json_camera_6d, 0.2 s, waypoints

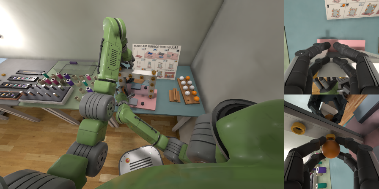R -155 -32 705, -24 -59 77, 49 61 63, 17, tips 20 -17 145, 18 15 145, -18 16 145, -18 -18 145. L -95 -192 622, 6 26 96, 98 14 -10, 4, tips 19 10 146, 18 -10 146, -18 -11 147, -18 10 147. Base. Camera 1470, 0 -57 -82
{"right": {"position": [-0.155, -0.032, 0.705], "rotation": [0.837, -0.528, -0.143, 0.490, 0.607, 0.626], "gripper": 0.017, "thumb": [0.020, -0.017, 0.145], "index": [0.018, 0.015, 0.145], "middle": [-0.018, 0.016, 0.145], "ring": [-0.018, -0.018, 0.145]}, "left": {"position": [-0.095, -0.192, 0.622], "rotation": [0.164, -0.955, 0.248, 0.985, 0.143, -0.102], "gripper": 0.004, "thumb": [0.019, 0.010, 0.146], "index": [0.018, -0.010, 0.146], "middle": [-0.018, -0.011, 0.147], "ring": [-0.018, 0.010, 0.147]}, "base": [0.000, 0.000, 0.000]}

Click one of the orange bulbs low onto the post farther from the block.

{"right": {"position": [-0.155, -0.034, 0.706], "rotation": [0.838, -0.525, -0.146, 0.490, 0.608, 0.625], "gripper": 0.041, "thumb": [0.019, -0.028, 0.147], "index": [0.018, 0.030, 0.147], "middle": [-0.018, 0.029, 0.147], "ring": [-0.018, -0.028, 0.147]}, "left": {"position": [-0.095, -0.189, 0.624], "rotation": [0.163, -0.954, 0.251, 0.985, 0.141, -0.101], "gripper": 0.005, "thumb": [0.019, 0.010, 0.146], "index": [0.018, -0.010, 0.146], "middle": [-0.018, -0.013, 0.147], "ring": [-0.018, 0.013, 0.148]}, "base": [0.000, 0.000, 0.000]}
